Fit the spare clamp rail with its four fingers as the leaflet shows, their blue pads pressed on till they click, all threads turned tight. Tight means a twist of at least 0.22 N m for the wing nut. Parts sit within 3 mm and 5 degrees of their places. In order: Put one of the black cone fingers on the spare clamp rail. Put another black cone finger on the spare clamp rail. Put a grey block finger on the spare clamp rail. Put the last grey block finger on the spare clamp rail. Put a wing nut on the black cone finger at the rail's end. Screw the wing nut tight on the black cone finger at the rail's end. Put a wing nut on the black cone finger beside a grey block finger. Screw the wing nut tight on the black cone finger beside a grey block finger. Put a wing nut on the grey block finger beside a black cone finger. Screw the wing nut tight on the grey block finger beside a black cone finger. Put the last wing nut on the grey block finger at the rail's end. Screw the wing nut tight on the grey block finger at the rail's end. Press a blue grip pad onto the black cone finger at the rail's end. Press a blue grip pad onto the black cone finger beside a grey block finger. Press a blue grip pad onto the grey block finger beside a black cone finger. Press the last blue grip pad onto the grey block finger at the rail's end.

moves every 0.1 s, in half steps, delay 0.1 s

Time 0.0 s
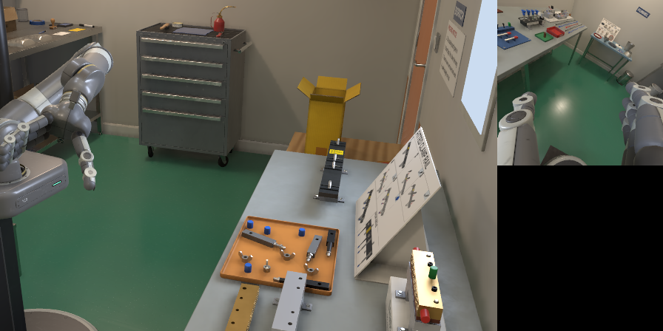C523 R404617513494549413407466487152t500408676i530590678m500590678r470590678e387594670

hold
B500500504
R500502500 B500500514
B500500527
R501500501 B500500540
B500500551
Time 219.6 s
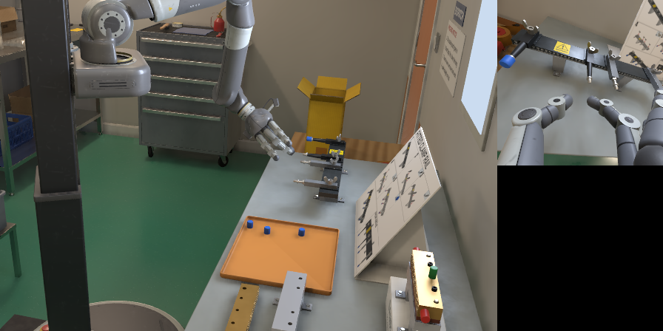C523 R545661673574560471487470406025t500475675i530625657m500523678r470624657e497526658

R487498427479488528500
R488496432481486526500
R485496434482484528500
R487498433482482528500
R488498435484482526500e500474448
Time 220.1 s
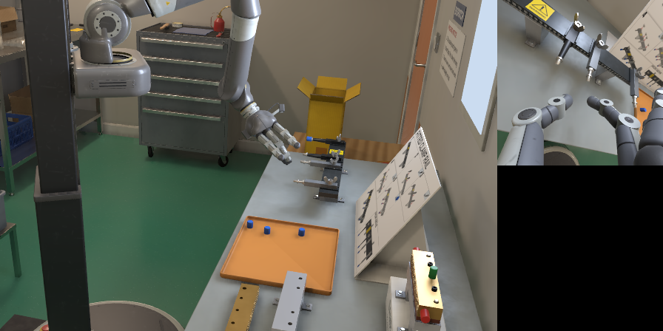C523 R541661654561572468511452413025t500475675i530625657m500523678r470624657e498517643

R488498437484482526500e499474449
R489498439484482526500e497476453
R488498437485480528500
R486498439486480526500
R489496439488480525500
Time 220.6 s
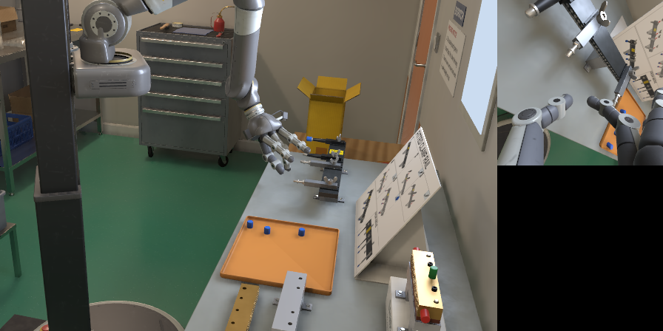C523 R538661636548581466540446426025t500475675i530625657m500523678r470624657e497510630

R489498439489478527500
R488498437488478528500
R488498437489478527500e491484464
R488498440492476527500e491486462
R487498436492476527500e491486467
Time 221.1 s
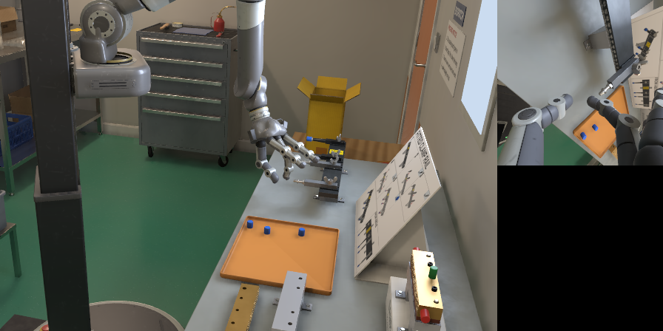C523 R535661619534588466567452443025t500475675i530625657m500523678r470624657e495504620

R488498435492478527500e492490471
R488498435493478528500e493492469
R487498433495476530500
R487500430496476528500
R487500427496476528500
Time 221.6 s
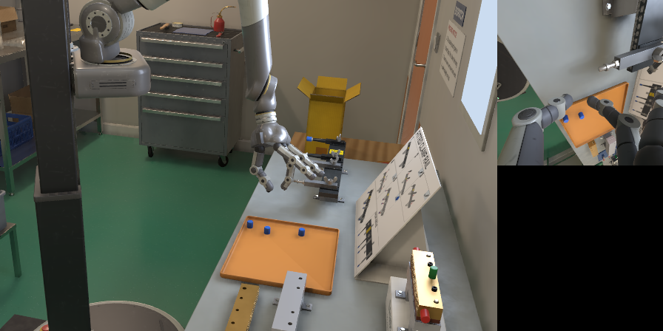C523 R532661601518592466588470463025t500475675i530625657m500523678r470624657e493502611

R484500427499476528500
R485500426500478530500
R484500419501480527500
R484502419502482523500
R485502432501488516500
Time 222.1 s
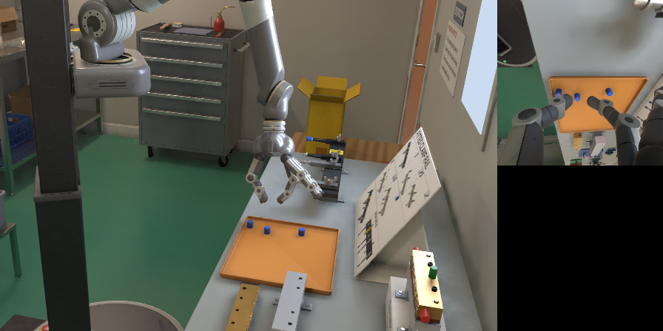C523 R528661580500594467598494483025t500475675i530625657m500523678r470624657e489505590

R489504447500494508500
R494512470
R496518487
R496514496500500500500
hold
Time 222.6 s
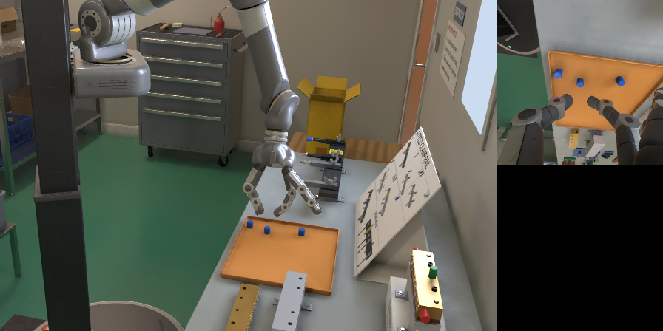C523 R526664570495595468599500487025t500475675i530625657m500523678r470624657e489509584

hold
hold
hold
hold
hold
R500512500
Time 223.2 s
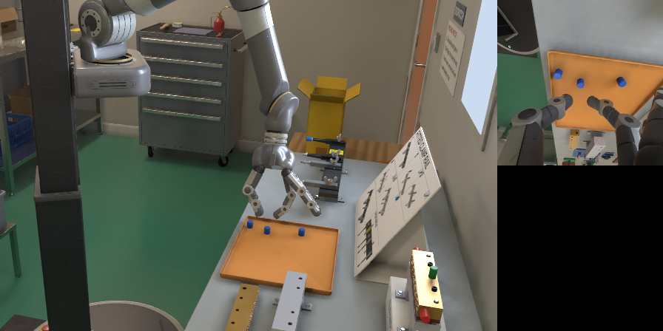C523 R526664570496595468599500487025t500475675i530625657m500523678r470624657e489509584

R500526500
R499532501
R499534501
R497530500
R496526498
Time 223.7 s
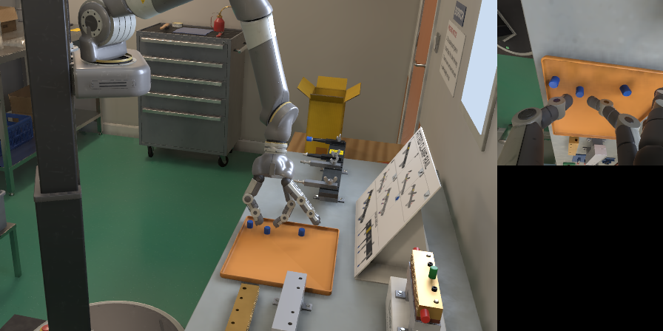C523 R526672570495595468599501487025t500475675i530625657m500523678r470624657e493515585

R499518499
R500512500
hold
R497502500
R497500500
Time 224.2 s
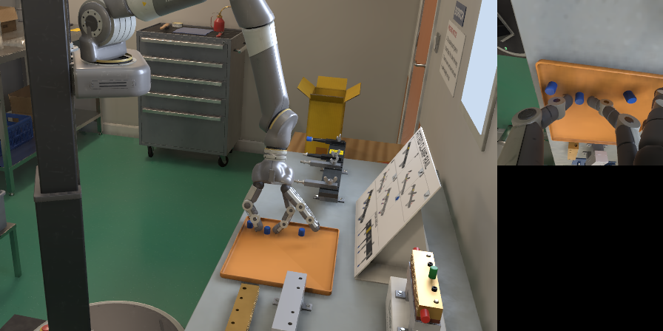C523 R526675570496595468599500487025t500475675i530625657m500523678r470624657e494518585

hold
Rt500503501m500497501
Rt500504501m500496501
Rt500504500m500496500
Rt500506500m500494500
Rt500506500m500494500
Rt500506500m500495500
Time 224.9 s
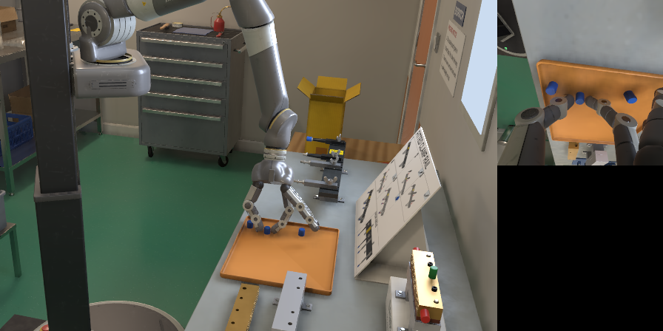C523 R526675570495595468599501487016t500478676i530625657m500517678r470624657e494518585

Rt500505498i500499501m500493497
Rt500514494i500495504m500479490r500494505
Rt500523489i500493506m500467482r500493506
Rt500525487i500493506m500464479r500492506
Rt500520491i500492506m500470485r500492506
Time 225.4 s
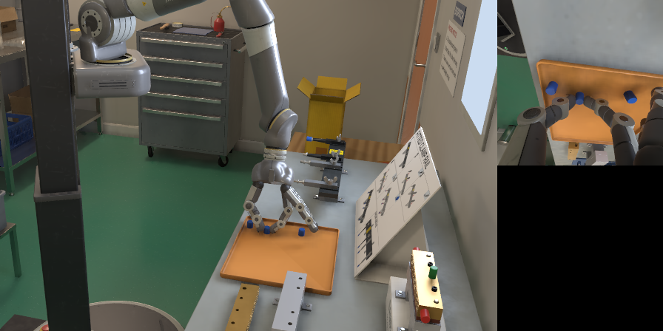C523 R526675570495595468599501487010t500481676i530620661m500515677r470619661e494518585

Rt500514494i500492506m500478490r500492506
Rt500510496i500492506m500482493r500492505
Ri500492505r500492505
Rt500511496i500492505r500492505
R497496500r500492505
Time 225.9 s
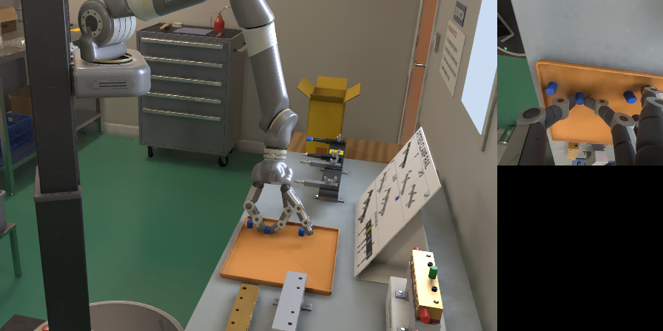C523 R526675570496595468599500487011t500481675i530607670m500515678r470607670e494518585

R497480500i500494503r500492504
R500464506r500492504
R503458527499504493500i500496502r500494503
R506462547498508486500i500495502
R505472558499514479500t500513495m500480491
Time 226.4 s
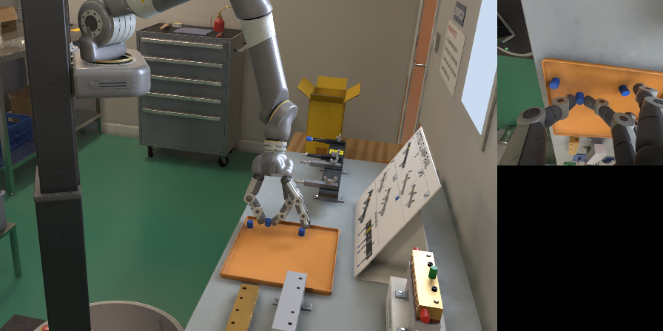C523 R527668574499595467599496485011t500481675i530600674m500515678r470596676e492510590

R505484558499520473500t500516494m500475488e506472565
R505490553499522473500t500519492i500498501m500471485e508482564
R504492548501520475500t500521491m500468483
R503494547504520475500t500523489m500465480e502494526
R503496547505522473500t500524489m500463479e501500501
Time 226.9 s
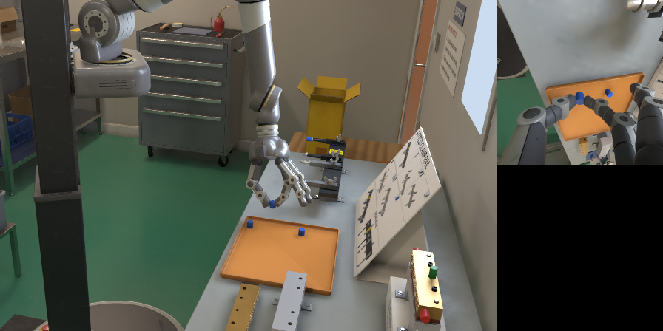C523 R529664589515593466591474468010t500482675i530595676m500515678r470595676e493504605

R504498545505524473500i500499500e503506497
R504498548507524472500
R505498550508524471500
R504498548508524471500
R504500545509524472500
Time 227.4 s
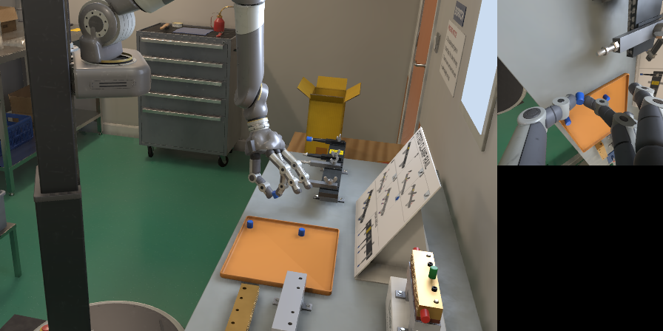C523 R531663602532589466572454447010t500482675i530594676m500515677r470595676e494507605

R504500545512524472500
R504500545512522472500e513526496
R504498545512522472500e514528498
R504500543515522472500
R506500544515522472500
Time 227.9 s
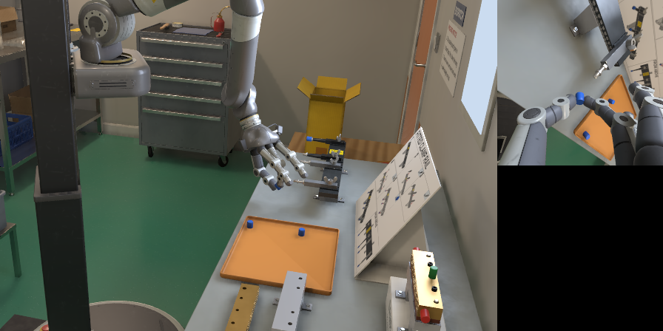C523 R533663615547582467544446428010t500482675i530594676m500515677r470595676e498513605

R503500544515520472500
R503500547516520474500
R504500545518520472500
R504500545518518472500e518540516
R504500548518516472500
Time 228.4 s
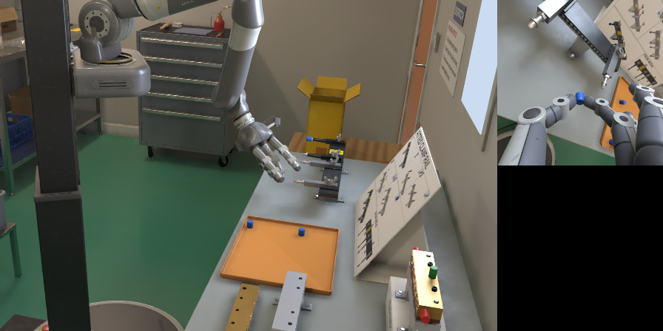C523 R535663628561573469515451414010t500482675i530594676m500515677r470595676e503523610

R504500548519516471500
R505500553521516472500
R507500554521514472500
R507500554521512470500e514552536
R507500557521510470500e513556537
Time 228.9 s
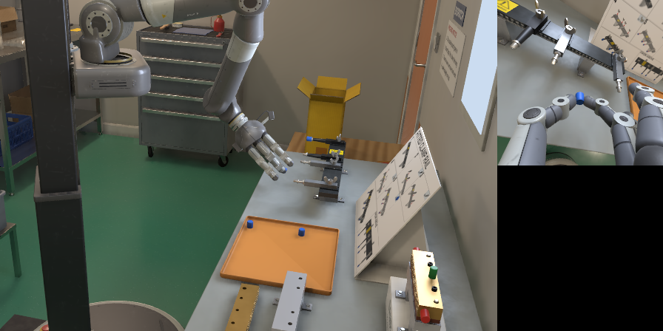C523 R537662643574561472491468406010t500482675i530594676m500515677r470595676e507535620

R508500561521508470500e510554546
R509500565521506470500e505556555
R513500570519504468500e502560558
R516498576518500467500t500522490m500466481r500499500e500562558
R519498570512498472500m500465481
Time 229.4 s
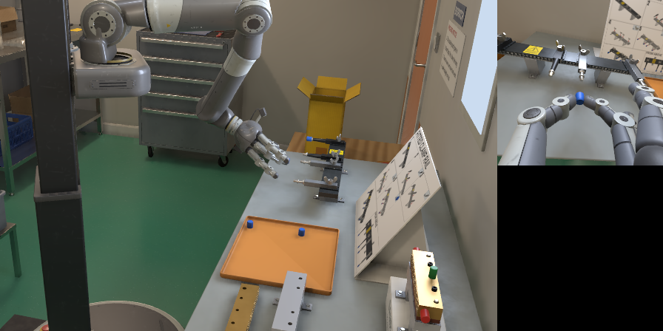C523 R541662661588543478479492403010t500482675i530594676m500515677r470595676e508550634

R521500557508498482500t500520491m500468483
R521500537505498490500t500519492i500499501m500469484
R524498514t500517493m500473487r500499500
R521498499t500514494m500476489
R510498496500500500500t500510496i500499500m500482492
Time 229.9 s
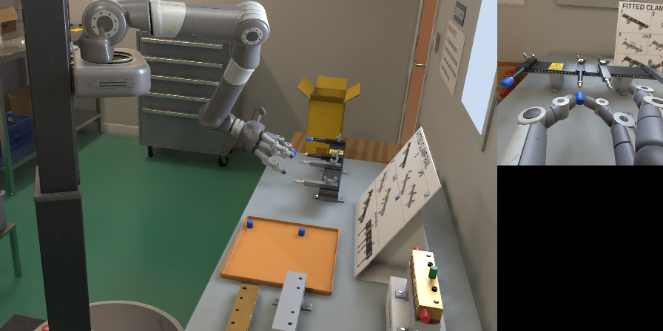C523 R547662672592533481479500402010t500482675i530594677m500515677r470593677e507554640

Rr500501500
R497500500t500511496i500501500
R499500499
hold
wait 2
R506500497500504500500
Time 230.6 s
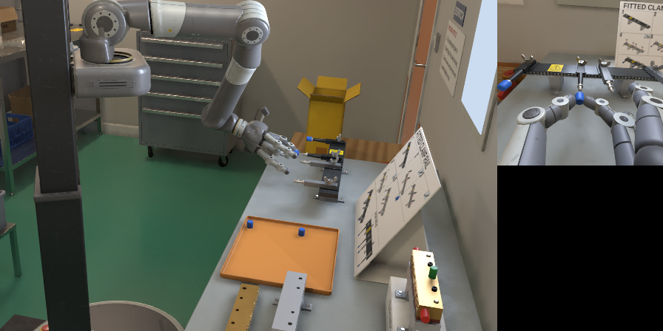C523 R548662672592533481479500402011t500481676i530594677m500515678r470594677e507554640

R513502496500508500500
R514502498500506500500
R511500498
R509498497
R509498495
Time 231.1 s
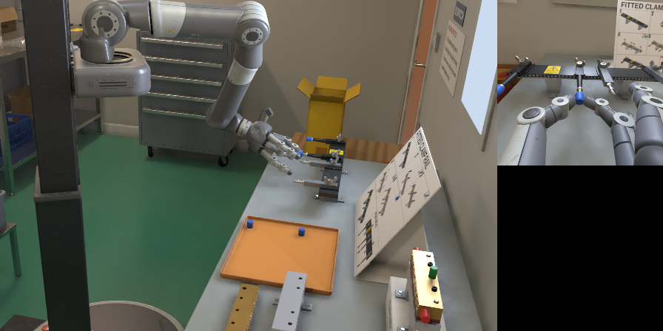C523 R552662671592533477476500403011t500481676i530594677m500515678r470594677e507555640

R510498496
R513498496e502502490
R513500496
R510500496
R510500496t500514495i500500499m500479491r500501500
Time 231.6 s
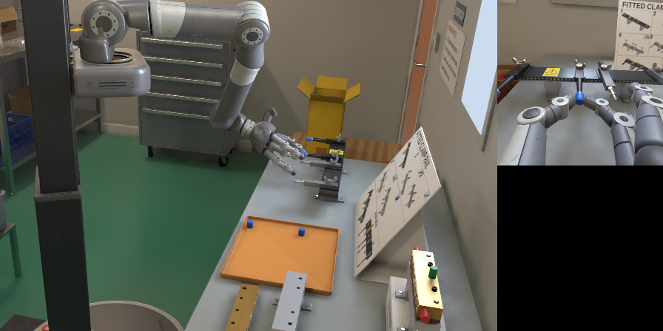C523 R554662671592533477476500403011t500481675i530594677m500515677r470594677e507554638

R513500496t500516494m500475489
Rt500519492m500471486
Rt500521491m500468484
Rt500523490m500465481
Rt500524489m500463479
Rm500463480
R506500497
R500500497
R496500498
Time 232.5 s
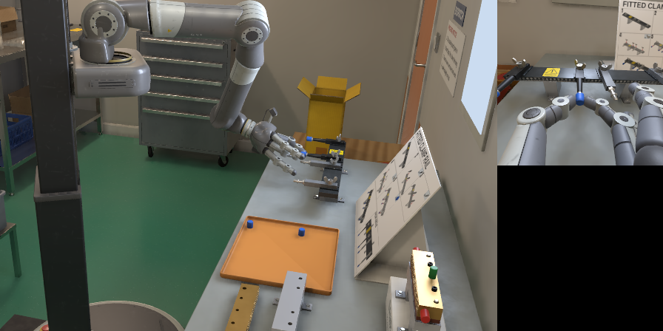C523 R555662671592533477476500403010t500482675i530594676m500515677r470595676e507554638

R492500500
hold
Rt500522490m500467482r500499500
Rt500524489m500464480
hold
Rt500518492m500472486
R496500498t500506498m500490496
